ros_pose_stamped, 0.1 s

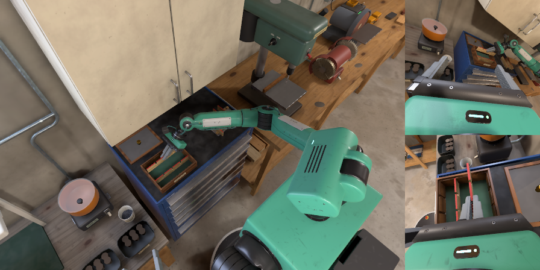R 652 112 88, -1 74 -67, 100 1 0, 4. L 302 439 247, 90 -35 -27, -24 -90 37, 110. Base. Camera 86 355 1134, 43 -37 -83, -66 -75 -1
right_pose: {position: {x: 0.6519, y: 0.1119, z: 0.0877}, orientation: {x: -0.643, y: -0.651, z: -0.282, w: 0.288}}
right_gripper: {position: 0.0044}
left_pose: {position: {x: 0.3016, y: 0.4385, z: 0.2475}, orientation: {x: 0.798, y: 0.009, z: 0.559, w: 0.226}}
left_gripper: {position: 0.1100}
base: {forward: 0.0000, left: 0.0000, turn_left: 0.000}

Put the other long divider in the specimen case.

right_pose: {position: {x: 0.6524, y: 0.1122, z: 0.0825}, orientation: {x: -0.643, y: -0.651, z: -0.282, w: 0.288}}
right_gripper: {position: 0.0003}
left_pose: {position: {x: 0.3017, y: 0.4387, z: 0.2474}, orientation: {x: 0.798, y: 0.009, z: 0.560, w: 0.225}}
